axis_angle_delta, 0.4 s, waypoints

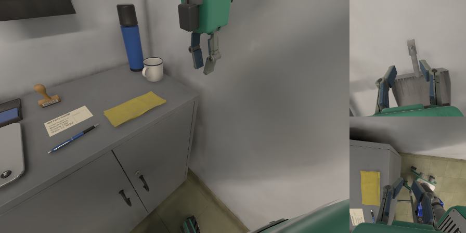R 399 -197 1084, 5 -17 -99, -97 -26 0, 22. L 633 192 1444, 91 36 19, 37 -93 0, 55. Base. Camera 120 -27 1227, 68 -24 -70, -33 -94 0

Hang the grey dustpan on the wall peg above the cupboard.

right position: 0.0 0.0 0.0; rotation: 0.14 -0.99 -0.09 0.5
left position: 0.1 -0.1 0.0
base: 0.1 0.0 0.0
